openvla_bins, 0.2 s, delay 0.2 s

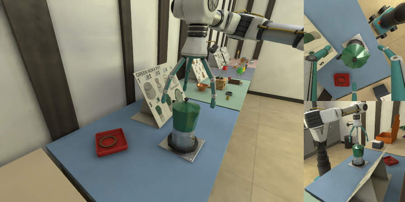R 128 -14 514, -5 91 42, -14 41 -90, 174, tips 0 -93 200, 81 47 200, -81 47 200. Camera 419, 0 -91 -41

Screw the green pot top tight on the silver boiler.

135 111 119 135 112 163 255 128 128 128 128 128 128 128 128 128
